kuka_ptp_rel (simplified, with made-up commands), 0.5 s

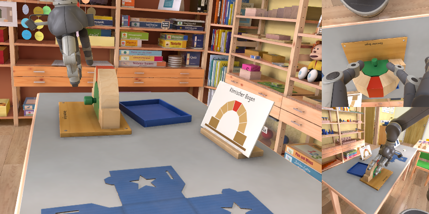R joints -3 7 20 124 -21 49 -76, 478 154 863, 14 0 -99, -3 100 0, 59, tips 0 -42 175, 30 124 157, 0 40 178, -30 125 157. Torso joints 597. Base. Camera 596 -748 1041, 12 95 -28, 99 -11 7

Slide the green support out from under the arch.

PTP_REL {A1 3.79, A2 0.58, A3 1.41, A4 5.15, A5 6.28, A6 -13.54, A7 -16.91}
GRIP(59.6)
